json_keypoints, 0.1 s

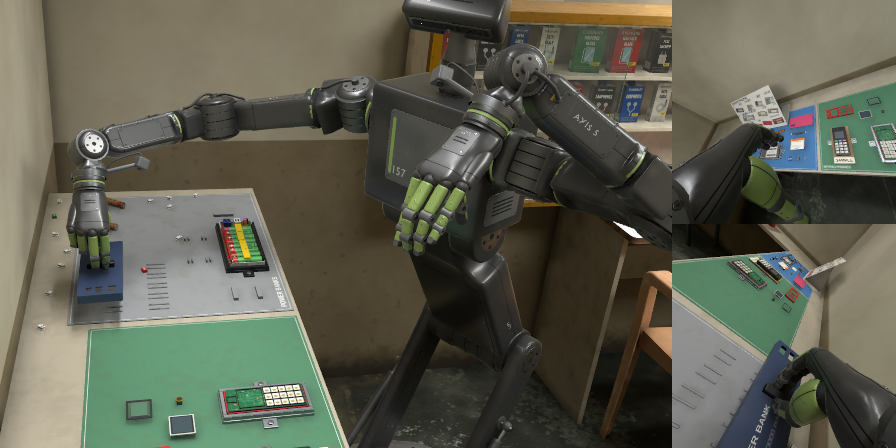R 554 -397 90, 0 0 -100, 49 87 0, 9, tips 15 32 124, 24 55 125, 6 55 125, -10 43 56, -22 42 51. L 445 309 413, 0 0 -100, -100 0 0, 96, tips 15 12 123, 21 -106 124, 4 -106 125, -13 -107 122, -28 -104 102. Base. Camera 1194 864 840, -65 -63 -43, -72 69 7
{"right": {"points": [554.6, -396.4, 209.7, 547.3, -409.4, 89.8, 561.4, -384.6, 89.7], "thumb": [15.0, 31.8, 124.3], "index": [24.1, 55.4, 125.4], "middle": [6.0, 55.3, 125.2], "ring": [-10.4, 43.0, 55.6], "little": [-21.8, 41.6, 50.6]}, "left": {"points": [445.7, 308.8, 532.7, 387.4, 308.6, 412.8, 503.4, 308.6, 412.6], "thumb": [15.1, 12.0, 123.1], "index": [21.1, -105.7, 124.2], "middle": [4.0, -106.2, 125.3], "ring": [-12.5, -106.9, 121.5], "little": [-28.1, -104.4, 102.2]}, "base": [0.0, 0.0, 0.000]}

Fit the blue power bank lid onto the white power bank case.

{"right": {"points": [554.8, -398.1, 209.0, 549.7, -407.4, 89.1, 559.5, -390.0, 89.0], "thumb": [16.3, 43.1, 120.5], "index": [22.4, 49.1, 122.9], "middle": [5.6, 49.7, 123.1], "ring": [-10.6, 43.3, 55.4], "little": [-21.1, 40.7, 51.2]}, "left": {"points": [446.0, 306.2, 533.1, 387.7, 306.3, 413.3, 503.7, 306.3, 413.0]}, "base": [-2.1, 9.7, -0.027]}
